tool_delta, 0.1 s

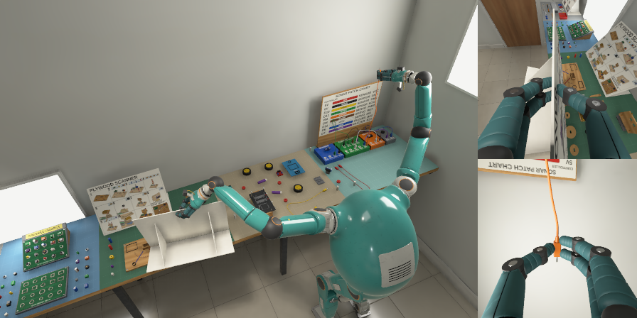R 701 806 1552, -51 23 83, -85 4 -53, 6, tips 0 -12 145, 12 11 146, -12 10 146. L -363 1088 899, -78 62 -11, -16 -2 99, 0, tips 0 5 145, 12 -11 145, -12 -6 145. Base. Camera 2305, -6 66 75, 100 8 0

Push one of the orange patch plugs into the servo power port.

R500500501500500500494t500521490i500480490m500483492 L500500500500500500500t500474483i500521489m500527483 B503476500
